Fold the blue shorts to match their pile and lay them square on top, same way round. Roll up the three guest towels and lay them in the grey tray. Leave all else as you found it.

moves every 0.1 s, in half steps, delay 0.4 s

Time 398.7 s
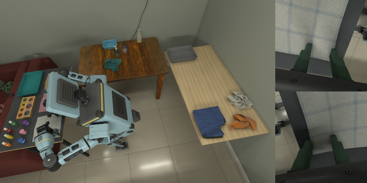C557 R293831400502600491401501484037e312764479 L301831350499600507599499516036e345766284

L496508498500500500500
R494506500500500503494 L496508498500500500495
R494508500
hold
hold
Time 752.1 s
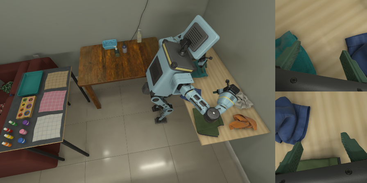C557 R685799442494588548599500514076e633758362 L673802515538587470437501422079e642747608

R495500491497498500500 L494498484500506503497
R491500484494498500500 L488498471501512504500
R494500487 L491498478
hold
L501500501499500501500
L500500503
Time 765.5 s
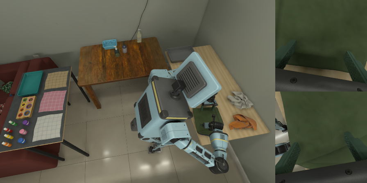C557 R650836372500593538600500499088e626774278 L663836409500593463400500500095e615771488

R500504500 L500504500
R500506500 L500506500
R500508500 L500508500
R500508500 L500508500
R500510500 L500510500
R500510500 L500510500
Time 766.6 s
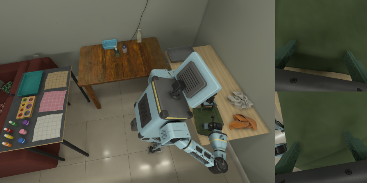C557 R650839372500593538600500499088e626776278 L663839409500593463400500500095e615773488

R500510500 L500510500
R500510500 L500510500
R500510500 L500510500
R500508500 L500508500
R500506500 L500508500
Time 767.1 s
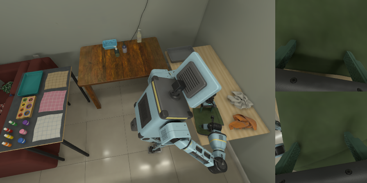C557 R650842372500593538600500499088e625777279 L663842409500593463400500500095e615775488

R501498499 L500498500
R501498499
hold
hold
hold
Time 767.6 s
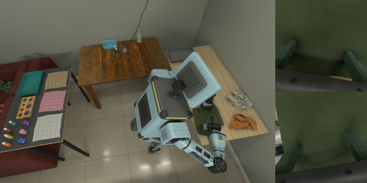C557 R650844372500593538600500499088e625778279 L663844409500593463400500499095e615776487

hold
L500502500
R500502500
R500504500 L500504500
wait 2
R500502500
R501504499 L501504499
R504504496500498500500 L502504496500498500500
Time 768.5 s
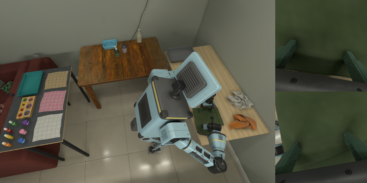C557 R650844372500593538600500499088e625778279 L663843409500593463400500500095e615775487

R506502492500496500500 L500502494500496500500
R508502491500496500500 L500502494500496500500
R508502491500496500500 L502504493500496500500
R509504489499494499500 L502504493500494500500
R509504489499494499500 L501504492500494500500
R509502489500494500500 L501502492499496499500
R512502489 L502504490499496499500
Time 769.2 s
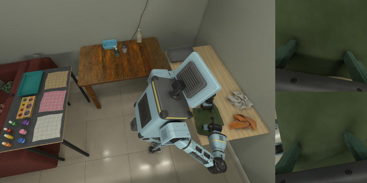C557 R651844371499593538600500501088e625778278 L663844408501593463400500497095e615776487

R512504489499496499500 L503504492500494500500
R508504491499496499500 L502504493
hold
R504502496
hold
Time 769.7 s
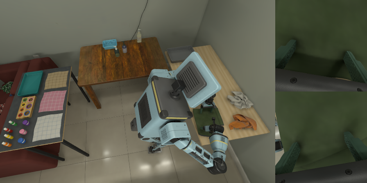C557 R653844369498592538600500506088e624778278 L663844407503593463400501493095e615776486

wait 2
R504504496 L500504494
R509504492499498501500 L502504493499496501500
R510504491 L503504492
R512502492499496499500 L503504492499496499500
R513504491499496499500 L502504493499496499500
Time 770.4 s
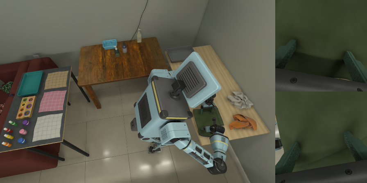C557 R654844368497592538600500508088e624777277 L664844406504593463400500491095e615776486

R515504490499496499500 L502504493500496500500
R513502491500496500500 L503504492500496500500
R515502490500494500500 L503504492500496500500
R515504490499494499500 L505504493499496499500
R515504490499496499500 L505504493499496499500
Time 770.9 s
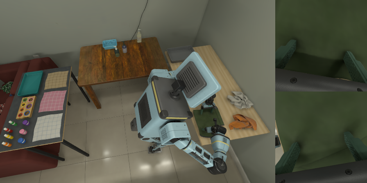C557 R656845366496593537599500511088e624777277 L664844405505593463401500488095e616776485

R515502490499496499500 L503504492500494500500
R515502490499496499500 L503504492
R515504490500496500500 L503504492499496499500
R513504491500496500500 L505504493499496499500
R512502492499496499500 L505504493500496500500
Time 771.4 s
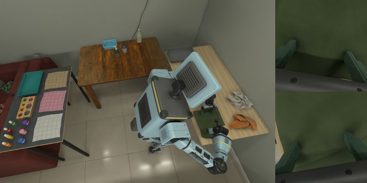C557 R659845364494593537599500516088e625777278 L664844404506593463401500484095e616776484

R510502494499496499500
R509504495 L504504496500498500500
R507504496 L503504497
hold
hold
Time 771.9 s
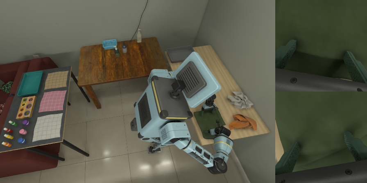C557 R661845362493593537598500520088e625777278 L665844402507593463402500480095e617776483

hold
R503488497 L503490497
R503474497 L501476499
R504466499 L501466499
R501464501 L500466500
R499466501 L500466500
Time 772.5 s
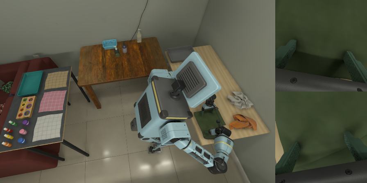C557 R662844362492593537598500520088e625776278 L665843402507593464402500480095e617775483

R500470503500502500500 L500466500497502500500
R502474506501506501500 L500466503497504500500
R502476509503506500500 L504468507497506500500
R500484506503504500500 L502480506
hold
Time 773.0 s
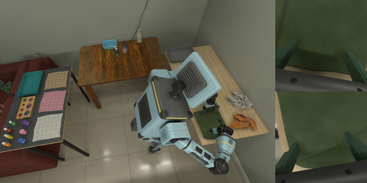C557 R662835362493593537598500520088e625773277 L665834402508592463402500480095e617771485

hold
hold
hold
R502488511501504499497 L504484510499504501496
R503476524503508500495 L507466523497506500493
R505472533504510502500 L509458532497506500500
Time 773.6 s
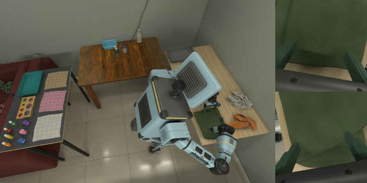C557 R662831363494592538599500516088e625772276 L666829403507592461401500483095e617769486

R506474537506510500500 L512460535496508501497
R509474540504510499500 L514462541496508501500
R510476545503510500497 L514464543497508500497
R508478549503512500500e521490530 L514466549496508498500
R508482552504512499500e519490531 L514470552494508500497
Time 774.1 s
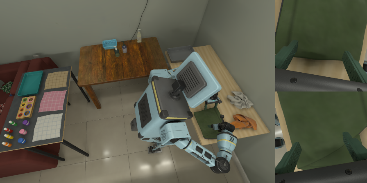C557 R663826368496591541599500510083e627771278 L667822408505591459401500487085e615767489

R508484554506512500500 L514476552496508501500
R508488554506512500496 L512480550497508500497
R505494551504510499500 L508488549497508500500
R504496547504510499500 L506494543494508500500
R503498527 L503498527
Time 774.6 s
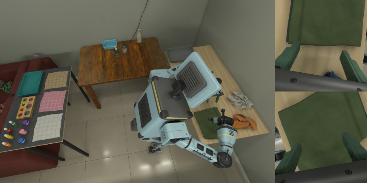C557 R666820383501589545600500498080e633769288 L672812423502589455400499496079e611764497

R499500508
hold
hold
R500500500
hold
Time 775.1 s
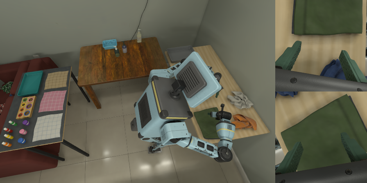C557 R666819393504588547600500492076e636770294 L673810432499588452400500501076e609764500

R502500511501504501496 L499500511500502500496
R502498533503508500500 L501500531500506500500
R501498552504512499497 L502500551497508500493
R502498560504512499500 L502502560496508501500
R502500560504512499496 L501502558496506501497
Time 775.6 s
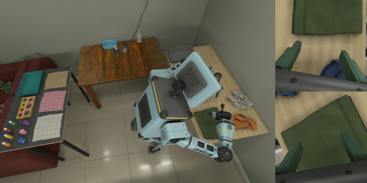C557 R666819393504588547600500491076e636770294 L673811432499588452400500501076e609764500

R500500561504512499500 L501502558496506501500
R500500561504512499497 L501502558496506501496
R500498561504510499500e510498547 L498504555496508501500
R501500558504510499497e508498546 L498506552496508501497e491496511
R499500557506512498500e506502546 L497506548496506501500
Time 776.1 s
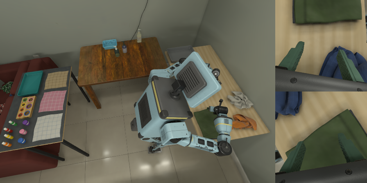C557 R667818407510586550598500481065e639771304 L673811446496586450400500508066e605765504

R499498554506512498496 L499504544497506500497
R498498552504510499500 L499506538497506500500
R497500548504510499500 L499508533497506500497
R497500542504510499500 L497508527496506501500
R496502538503508500500 L496510520496506501500
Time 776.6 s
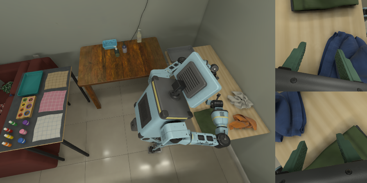C557 R667818424517584552595500470055e641771318 L673812461492584446401499514056e602765508

R496506535501506499500 L496514514
R495514531501504499497 L496520511500502500500
R494522529500504500500 L494528511
R493528525 L491536508500502500500
R491530524500502500500 L490540506
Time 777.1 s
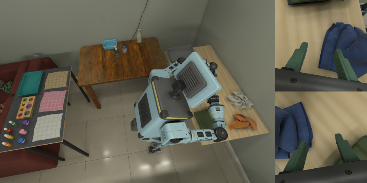C557 R666819436521582553593500462055e641772330 L672814468488582444402500520053e602766508

R490534522500504500500 L488540505500502500500
R490534519 L488540505
R493526514 L491532502501502499500
R497512505
L500502500
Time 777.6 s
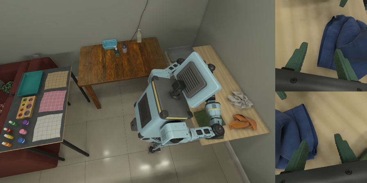C557 R663826444523582552591500459052e639777339 L670824471487582444402500522053e600771509

R500500500
hold
R498508504500502500500 L497508500
R495520510 L492524499499500501500
R494522511501502499500 L492526499
L497514500
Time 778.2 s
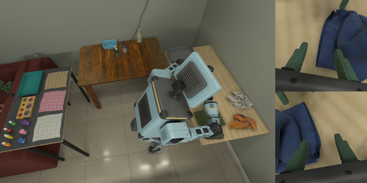C557 R662830446524582552591500458052e638779341 L668828471487582445403500523053e599773509

R499502501 L500502500
hold
hold
R499506501500500503500 L497506503500500503500
R494512502501500504500 L496512504501500504500
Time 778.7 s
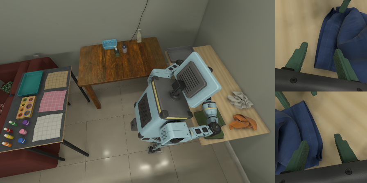C557 R661833448525582552590500457052e637781343 L667833471487582444403500523053e599775509

R491518505502500506500 L494518502502500506500
R491520505502500506500 L494520502502500506500
R491522505504500507500 L493520504501500507500
R490522506504498507500 L493522504502502509500
R490520506504498507500 L493522504502502509500
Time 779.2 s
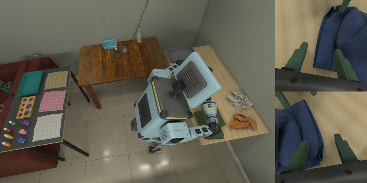C557 R661835448523582552590502457052e637782343 L667834471485582444403498523053e599775509

R491520505502500506500 L493520504501500507500
R491518505502500506500 L493516504501500504500
R493514504 L494512502501500504500
R497508503500500503500 L499508501
hold
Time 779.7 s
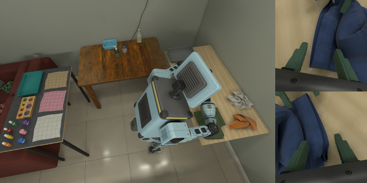C557 R658840450518582555590509458052e635786343 L665840472479581446403491523053e601778506

L500500500
hold
hold
hold
hold
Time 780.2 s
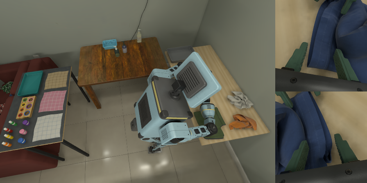C557 R657843451515582556590512458052e634788344 L664843473477581446404487523053e602779504

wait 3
R500502500 L500504500
R500506500 L500506500
R500508500 L500508500
R500508500 L500508500
R500508500 L500508500
R500508500 L500508500
R500508500 L500508500
R500508500 L500508500
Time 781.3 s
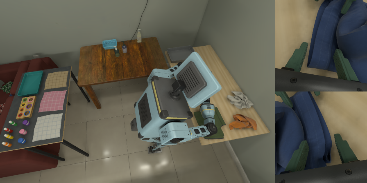C557 R657845451515582556590512458052e634788344 L664844473477581446403488523053e602779504

R500506500 L500506500
R500504500 L500504500
hold
hold
hold
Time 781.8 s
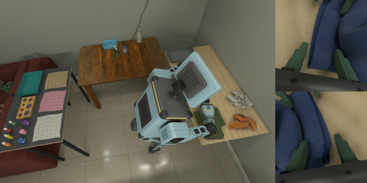C557 R657847451515582556590512458052e633789345 L664846473477581446403487523053e602780503

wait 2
R500502500
R500504500 L500502500
R499506501 L500504500
R499506501 L499506501
R499506499 L499506501
R499508499 L500506500
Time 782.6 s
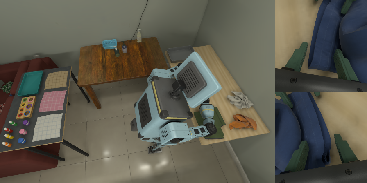C557 R657847451515582556590512458052e633790345 L664846473477581446403488523053e602781503

L500508500
hold
R500506500 L500506500
hold
hold
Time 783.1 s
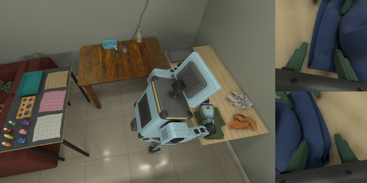C557 R657848451515581556590512458052e633790345 L664847473477581446403488523052e602781503

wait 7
R500506500501500501495 L500506500501500501495
hold
hold
R497506500499500501500
R497506500499500501495 L499504501501500501495
hold
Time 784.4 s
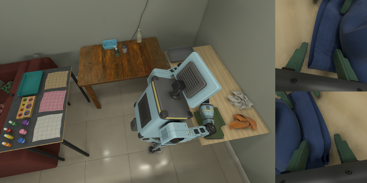C557 R657848451515581557590512458048e633790345 L664847473477581446403488523048e602781503

R499506501499500501497 L497506500
hold
R500506500500500500497 L497506500501500501494
hold
hold
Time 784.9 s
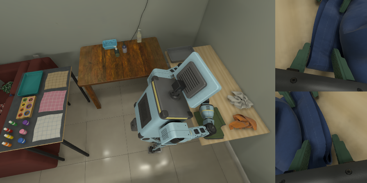C557 R657848451515581556590512458041e633790345 L664847473477581446403488523043e602781503

hold
R501506499499500501494 L499506501500500500494
hold
hold
hold
R503508497499500499495 L500506500500500500495
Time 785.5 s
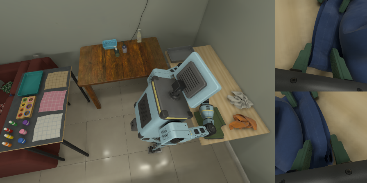C557 R656848451515581557590513458033e633791345 L664847473477581447403487523033e602781503

hold
hold
hold
R503508497497502500494 L501506501500500500494
hold
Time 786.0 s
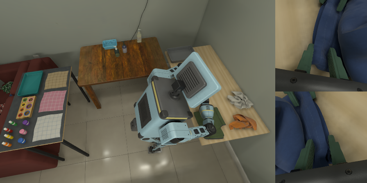C557 R656848451515581557590513459029e633791345 L663847473477581446403487523028e602781503

R504508499 L501506499
hold
R503506497497500500493 L503506500501500499494
hold
R504508499500500500491 L501506501500500500491
R503508497500500500491 L500506500500500500491
